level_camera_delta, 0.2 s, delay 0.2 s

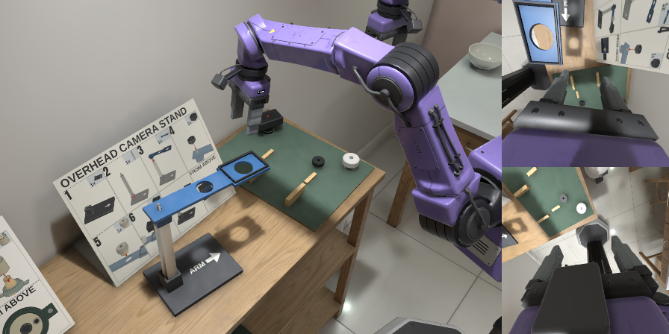R 324 640 1046, 0 100 0, 83 0 55, 94. L -12 704 881, -11 99 -7, -52 0 86, 60. Camera 1024, 0 70 72, 100 0 0

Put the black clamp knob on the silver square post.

R500500500 L555593543502500497500
